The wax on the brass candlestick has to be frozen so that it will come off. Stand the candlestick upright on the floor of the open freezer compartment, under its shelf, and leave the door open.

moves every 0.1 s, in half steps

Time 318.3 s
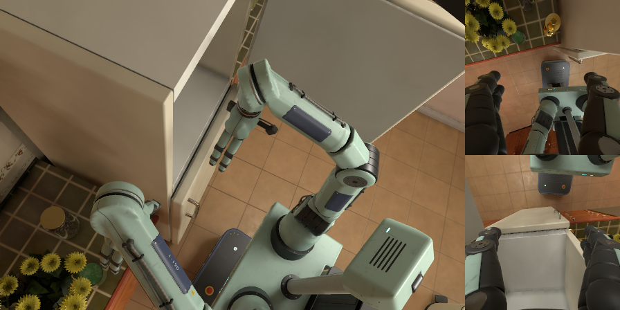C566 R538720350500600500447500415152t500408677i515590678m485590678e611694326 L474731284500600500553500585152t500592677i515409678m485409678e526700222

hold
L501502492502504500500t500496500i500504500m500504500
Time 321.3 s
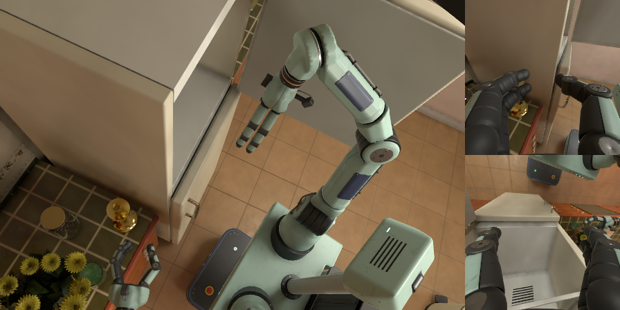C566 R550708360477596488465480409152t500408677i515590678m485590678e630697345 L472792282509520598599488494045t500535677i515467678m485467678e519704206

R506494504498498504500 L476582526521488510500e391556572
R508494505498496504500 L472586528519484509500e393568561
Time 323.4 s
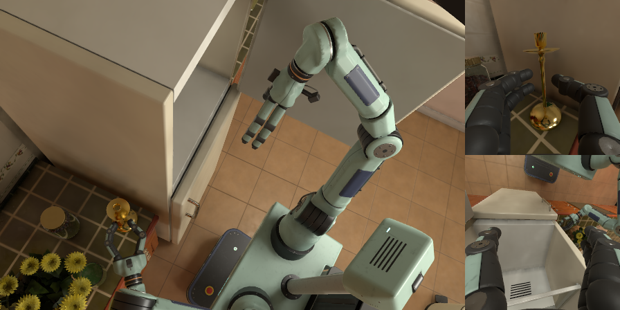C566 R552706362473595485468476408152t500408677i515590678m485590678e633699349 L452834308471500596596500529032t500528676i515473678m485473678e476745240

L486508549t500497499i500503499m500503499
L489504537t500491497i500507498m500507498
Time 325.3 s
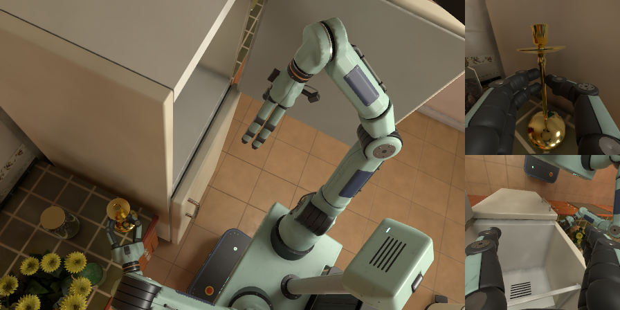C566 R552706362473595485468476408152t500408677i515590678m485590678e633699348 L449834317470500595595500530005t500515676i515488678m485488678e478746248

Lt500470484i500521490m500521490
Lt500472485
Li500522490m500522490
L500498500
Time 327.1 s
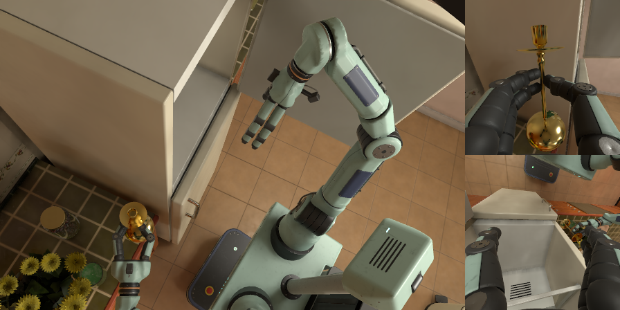C566 R552706361473595485468476408152t500408677i515590678m485590678e633699348 L470781300500500600600500500001t500512675i515488678m485488678e514705214

L558414480502520500500
L561416484502520500500
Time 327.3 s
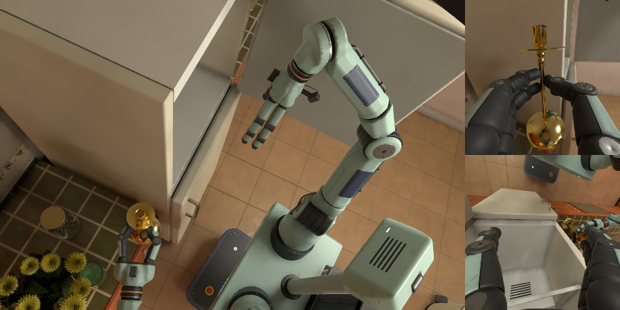C566 R552706362473595485468476408152t500408677i515590678m485590678e633699348 L476772297506500600600500494001t500512675i515488678m485488678e522702206

L567418491500522500500
L572420499500522500500
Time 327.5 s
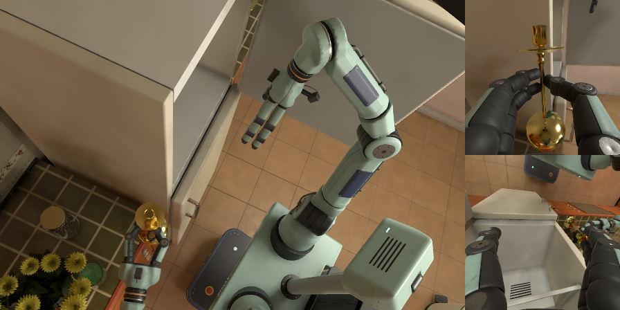C566 R552706361473595485468476408152t500408677i515590678m485590678e633699348 L483764296514501599599500486001t500512675i515488678m485488678e530701198

L575428513502520500500
L576436528502520500500
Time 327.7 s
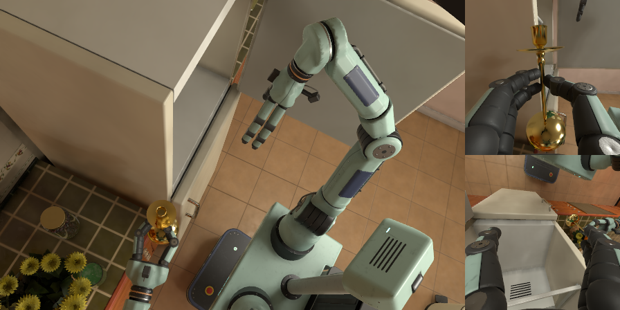C566 R552706361473595485468476408152t500408677i515590678m485590678e633699348 L491756297521501598598500479001t500512675i515488678m485488678e536700192

L577446544502518500500
L574456559502516500500
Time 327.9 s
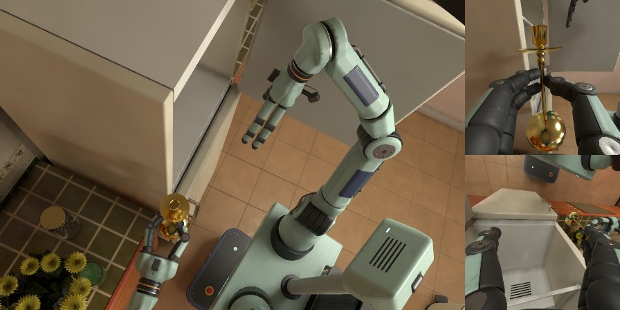C566 R552706361473595485468476408152t500408677i515590678m485590678e633699348 L500750301528500596596500472001t500512675i515488678m485488678e539700190

L569468571500514500500t500474486i500522489m500522489
L564476581500512500500
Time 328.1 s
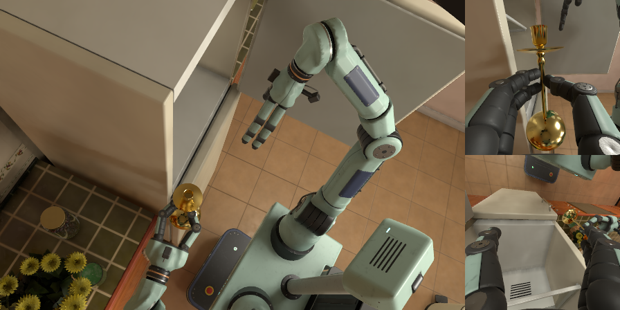C566 R552706361473595485468476408152t500408677i515590678m485590678e633699348 L508747308533501595595500467001t500512675i515488678m485488678e540700190

L558482586500508498500
L552488592502504498500
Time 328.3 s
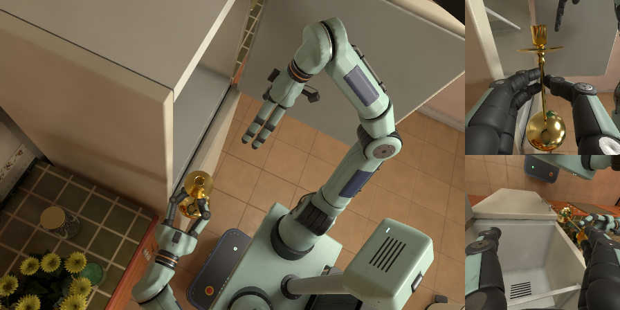C566 R552706362473595485468476408152t500408677i515590678m485590678e633699348 L514745317536501593593500464001t500512675i515488678m485488678e538699194

L543492595502502500500
L539494599
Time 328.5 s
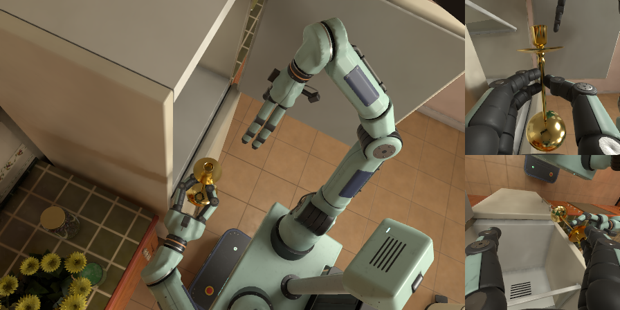C566 R552706361473595485468476408152t500408677i515590678m485590678e633699348 L519744327537500593593500463001t500512675i515488678m485488678e536698199

L533494601500496500500
L529494600500494500500
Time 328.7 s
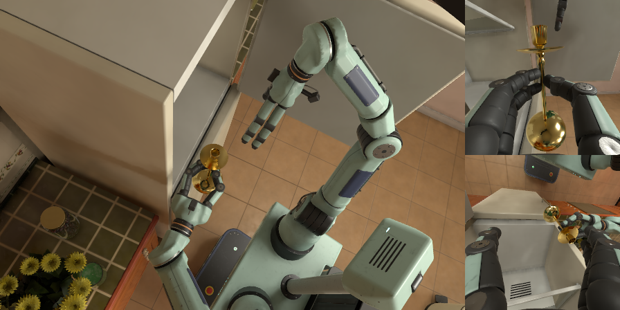C566 R552706362473595485468476408152t500408677i515590678m485590678e633699348 L523743338537500593593500463001t500512675i515488678m485488678e534698206

L523494600500492500500
L517494599500490500500e497496572
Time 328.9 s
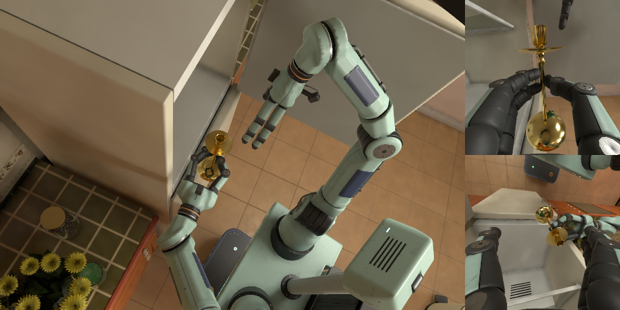C566 R552706362473595485468476408152t500408677i515590678m485590678e633699348 L526742349535500594594500465001t500512675i515488678m485488677e533697213

L512494585502488500500
L507496565502490500500
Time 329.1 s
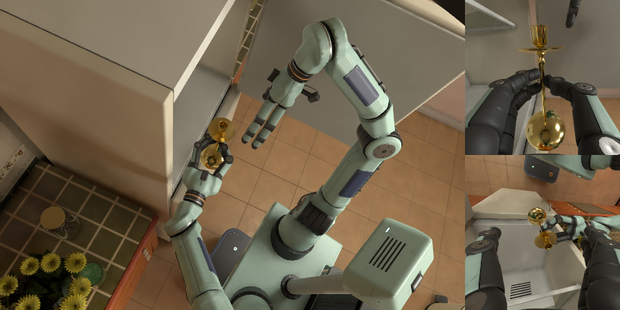C566 R552706362473595485468476408152t500408677i515590678m485590678e633699348 L528742358532500595595500468001t500512675i515488678m485488678e533697220

L500498534500492500500
hold
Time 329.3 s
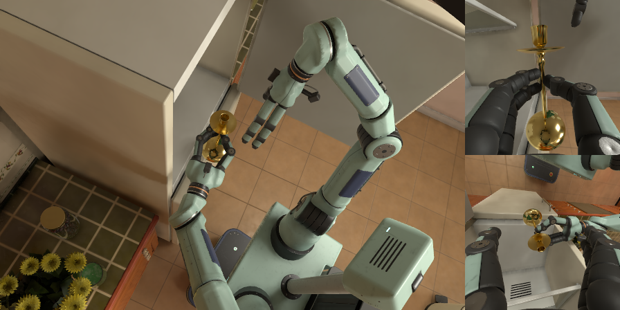C566 R552706362473595485468476408152t500408677i515590678m485590678e633699348 L528742363530500596596500470001t500512675i515488677m485488678e533697224

L496498500
hold
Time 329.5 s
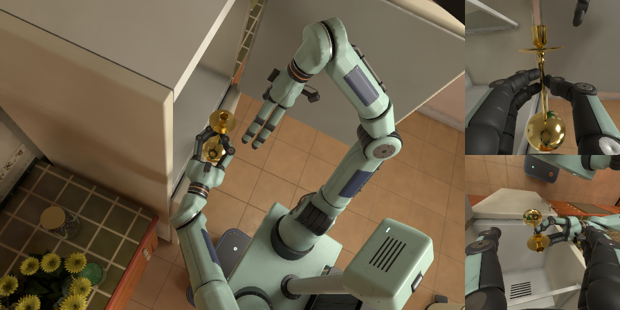C566 R552706361473595485468476408152t500408677i515590678m485590678e633699348 L528742363529500596596500471001t500512675i515488678m485488677e533697223

hold
hold
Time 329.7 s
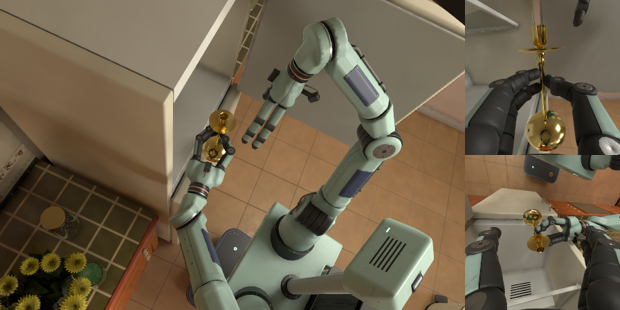C566 R552706362473595485468476408152t500408677i515590678m485590678e633699348 L528742363529500596596500471001t500512675i515488678m485488678e533697223

hold
L498498500
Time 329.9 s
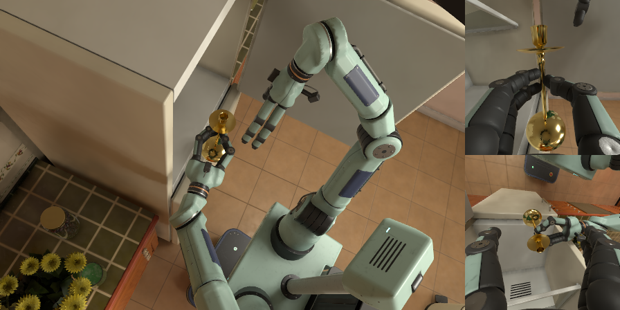C566 R552706362473595485468476408152t500408677i515590678m485590678e633699348 L528742363529500596596500471001t500512675i515488678m485488677e533697223

hold
hold
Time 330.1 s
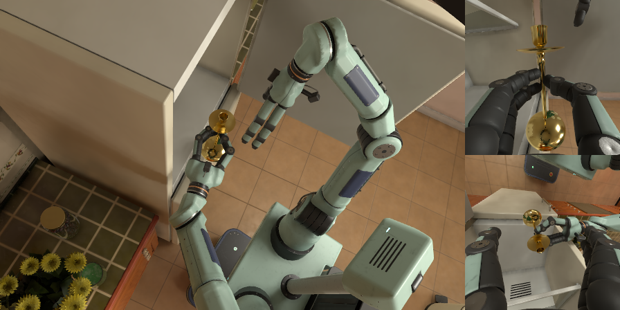C566 R552706362473595485468476408152t500408677i515590678m485590678e633699348 L528742363529500596596500471001t500512675i515488678m485488678e533697223

hold
L501498520500496500500t500475487m500523489
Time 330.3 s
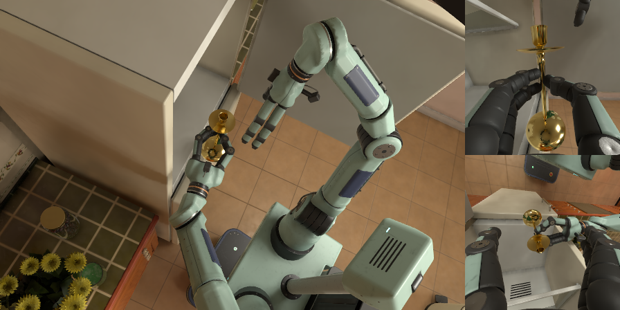C566 R552706362473595485468476408152t500408677i515590678m485590678e633699348 L528742363528500596596500472001t500512675i515488678m485488677e533697224

L501496544500492500500
L499494570500488500500
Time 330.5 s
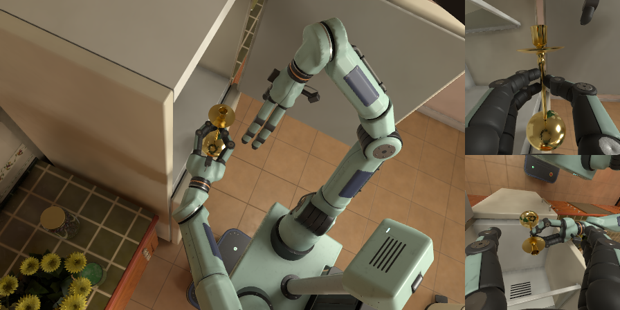C566 R552706361473595485468476408152t500408677i515590678m485590678e633699348 L527741369525500597597500475001t500512675i515488678m485488678e533697227

L496492588502486500500
L489492597502482500500
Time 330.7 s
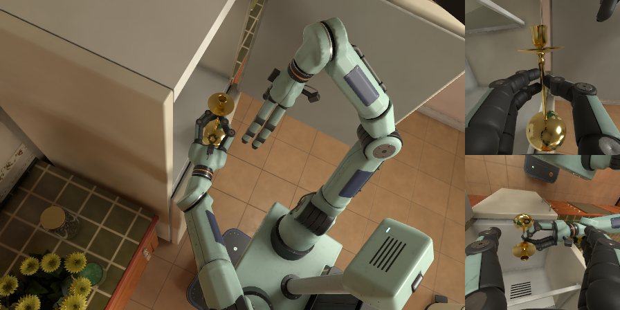C566 R552706362473595485468476408152t500408677i515590678m485590678e633699348 L527741379520500598598500480001t500512675i515488678m485488677e533698234

L483494601500480500500
L477496601500478500500
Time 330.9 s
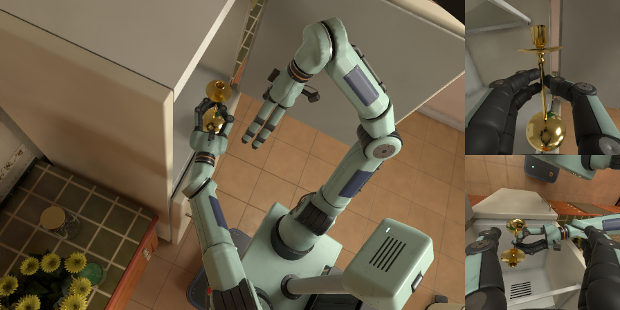C566 R552706362473595485468476408152t500408677i515590678m485590678e633699348 L524740390513500599599500487001t500512675i515488678m485488677e535699242

L469496600500478500500
L461500597500478500500
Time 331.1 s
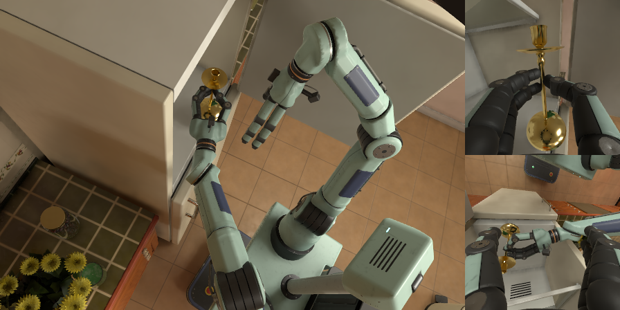C566 R552706362473595485468476408152t500408677i515590678m485590678e633699348 L521740401505501600600500495001t500512675i515488678m485488677e536701251

L453502593502480500500
L447506590502480500500
